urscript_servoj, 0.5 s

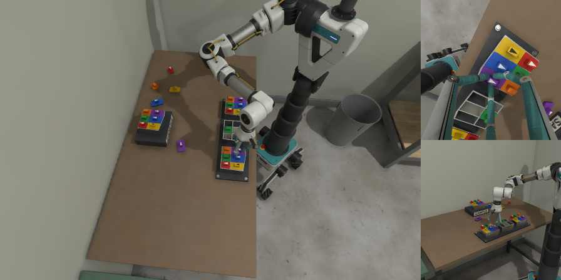R joints 67 24 -87 112 66 -94 135, 483 9 936, 4 -4 -100, 68 -73 5, 11, tips 0 -11 198, 10 6 199, -11 7 199. Torso joints 474. Base. Camera 944 307 1946, -34 -37 -86, -74 67 0
servoj([1.1726, 0.4179, -1.5163, 1.9629, 1.1443, -1.6437, 2.3505])
rq_move(239)
set_thumb([0.000, -0.011, 0.198])
set_index([0.010, 0.006, 0.199])
set_middle([-0.011, 0.007, 0.199])
set_torso([0.474])
set_base([0.000, 0.000, 0.0000])

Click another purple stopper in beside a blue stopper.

servoj([1.2328, 0.4527, -1.4980, 1.9830, 1.2151, -1.6541, 2.2264])
rq_move(231)
set_thumb([0.000, -0.014, 0.198])
set_index([0.013, 0.008, 0.199])
set_middle([-0.014, 0.008, 0.199])
set_base([0.000, 0.000, -0.0002])
